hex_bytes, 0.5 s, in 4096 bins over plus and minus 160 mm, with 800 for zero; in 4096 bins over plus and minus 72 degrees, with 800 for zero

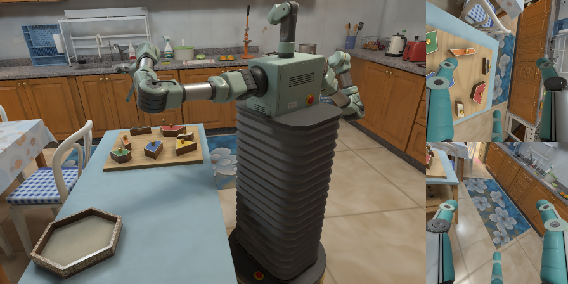R 483 372 1638, -74 40 53, 61 9 78, 142, tips 0 -82 147, 71 41 147, -71 41 147. L -369 313 1268, -47 66 59, -60 -73 34, 142, tips 0 82 147, 71 -41 147, -71 -41 147. Base. Camera 665, -2 43 90, 100 4 0

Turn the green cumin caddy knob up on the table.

800800800800800800000800800800800800800800800800B0D72EA0C8B491638B000800800800800800800800800800800800800
